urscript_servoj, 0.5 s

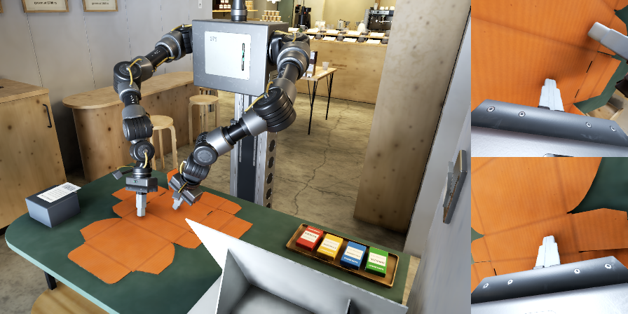R joints 75 1 -119 61 -37 -11 -26, 625 -7 18, 33 21 -92, 0 -97 -23, 0. L joints 72 20 -113 79 -34 3 -32, 521 59 15, 1 -48 -88, 0 -88 48, 0. Torso joints 794. Base. Camera 1262 775 672, -77 -49 -42, -55 84 2
servoj([1.3050, 0.0141, -2.0715, 1.0580, -0.6542, -0.1999, -0.4583]) # right
rq_move(255) # right
servoj([1.2494, 0.3441, -1.9708, 1.3840, -0.5880, 0.0493, -0.5551]) # left
rq_move(255) # left
set_torso([0.794])
set_base([0.000, 0.000, 0.0000])

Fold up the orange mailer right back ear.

servoj([1.4203, 0.1379, -2.0410, 1.2654, -0.7478, -0.2350, -0.4146]) # right
servoj([1.2342, 0.3287, -1.9789, 1.3516, -0.5849, 0.0583, -0.5651]) # left
set_torso([0.793])
set_base([0.000, 0.000, -0.0003])
